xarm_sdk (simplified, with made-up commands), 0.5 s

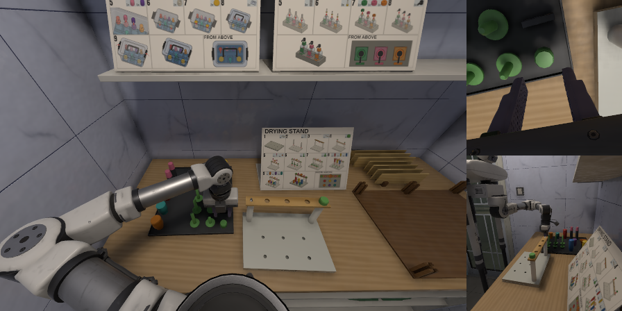R 569 36 94, 0 -1 -100, 0 -100 1, 40. Base. Camera 255 -1 638, 76 -1 -65, -1 -100 0
arm.set_servo_cartesian([569.1, 36.3, 94.5, 179.5, 0.1, 0.2])
arm.set_gripper_position(307)
base.move(0.0, 0.0, 0.0)

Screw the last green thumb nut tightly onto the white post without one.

arm.set_servo_cartesian([569.1, 36.1, 67.1, 179.6, -0.1, 0.2])
base.move(-0.1, 0.1, 0.0)
